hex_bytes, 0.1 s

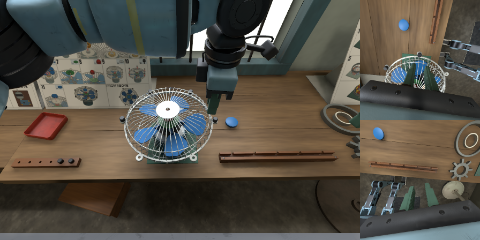R 386 266 210, 0 100 -1, 94 0 33, 27. L 77 286 270, 0 100 0, -11 0 -99, 22. Base. Head 0 52. Camera 1261, 0 79 62, 100 0 0

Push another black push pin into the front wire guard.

800800800800800800C246BD8507EB7F68017E3CD6800800800800800
